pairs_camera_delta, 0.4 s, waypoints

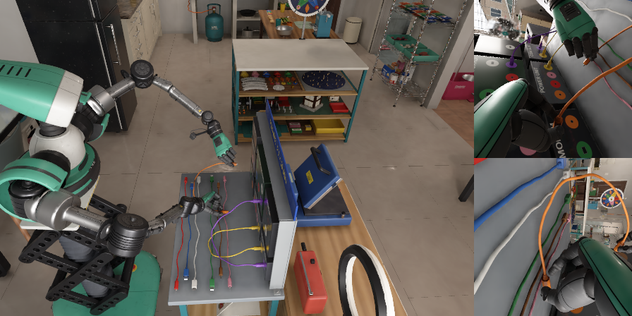R -71 224 1378, 72 51 47, -6 -63 77, 9, tips 15 29 125, 15 64 126, 7 44 74, -10 40 66, -21 39 59. L -23 21 1418, 57 62 54, -7 -62 78, 2, tips 15 -34 124, 16 -58 126, 7 -45 65, -10 -43 57, -21 -41 52. Base. Camera 1840, 2 -78 -62

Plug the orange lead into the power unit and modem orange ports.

R: position x=-5 y=+1 z=+1 rotation rx=+0.0 ry=+3.1 rz=-1.2 grip=+1 thumb thumb_x=+0 thumb_y=+0 thumb_z=+0 index index_x=+0 index_y=+0 index_z=+0 middle middle_x=+0 middle_y=+0 middle_z=+0 ring ring_x=+0 ring_y=+0 ring_z=+0 little little_x=+0 little_y=+0 little_z=+0 | L: position x=+0 y=+0 z=+0 grip=-2 thumb thumb_x=+0 thumb_y=-8 thumb_z=-3 index index_x=+1 index_y=+8 index_z=-2 middle middle_x=+0 middle_y=+0 middle_z=+0 ring ring_x=+0 ring_y=+0 ring_z=-1 little little_x=+0 little_y=+0 little_z=+0 | base forward=+0 left=+0 turn_left=+0.0
